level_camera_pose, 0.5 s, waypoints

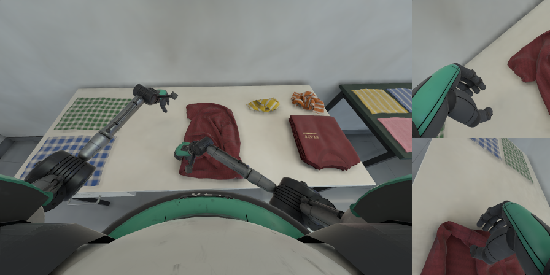R -113 668 290, 0 100 1, -93 0 37, 37, tips 15 21 125, 21 73 125, 4 72 125, -13 73 122, -27 75 109. L -213 529 533, 0 100 10, 0 10 -100, 36, tips 15 -21 124, 21 -72 125, 4 -73 125, -12 -73 122, -27 -75 109. Base. Head 0 57. Camera 1500, 0 84 54, 100 0 0
R472667322500600501407500537037t500500500i500500500m500500500r500500500l500500500 L447632383500600510500510400036t500500500i500500500m500500500r500500500l500500500 B500500500 E500500

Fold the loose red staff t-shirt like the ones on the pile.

R471675321m501500500l499500500 L447632383500600509500509400036r500501500
